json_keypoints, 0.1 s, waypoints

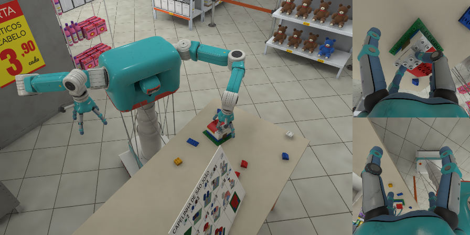R 327 -393 326, 0 0 -100, -70 71 0, 126, tips 0 -73 123, 72 0 123, 0 72 123, -72 0 123. L 510 227 84, -7 0 -100, 7 -100 0, 25, tips 0 19 122, 75 0 121, 0 -20 122, -76 0 121. Base. Camera 1238 -482 1137, -62 36 -70, 52 85 -3
{"right": {"points": [326.8, -393.6, 446.5, 378.0, -445.0, 326.1, 275.2, -341.1, 326.8], "thumb": [0.0, -72.6, 123.2], "index": [72.4, 0.0, 123.3], "middle": [0.0, 72.4, 123.3], "ring": [-72.4, 0.0, 123.3]}, "left": {"points": [518.5, 227.8, 204.2, 511.2, 205.1, 84.4, 508.2, 249.8, 84.5], "thumb": [0.0, 18.6, 121.6], "index": [75.4, 0.0, 121.5], "middle": [0.0, -19.6, 121.9], "ring": [-75.6, 0.0, 121.5]}, "base": [0.0, 0.0, 0.000]}

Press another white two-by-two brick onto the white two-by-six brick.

{"right": {"points": [327.6, -392.5, 445.9, 379.6, -443.9, 326.0, 276.0, -341.0, 325.9], "index": [72.3, 0.0, 123.3], "middle": [0.0, 72.3, 123.3]}, "left": {"points": [517.1, 228.8, 192.6, 509.2, 213.3, 72.9, 506.8, 243.8, 73.0], "thumb": [0.0, -5.2, 106.5], "index": [75.1, 0.0, 121.6], "middle": [0.0, 14.6, 97.5], "ring": [-75.3, 0.0, 121.6]}}
